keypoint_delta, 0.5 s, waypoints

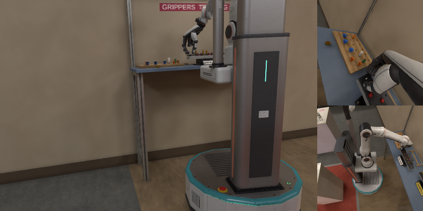R 239 -22 1775, -1 100 0, -75 -1 66, 30, tips 21 41 177, 34 92 178, 9 92 178, -14 57 94, -31 56 85. Base. Camera 934, -1 21 98, 100 5 0

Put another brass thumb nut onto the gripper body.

R500502499486499513515500487t500510500i500488500m500489500r500500500l500500500 B500500500
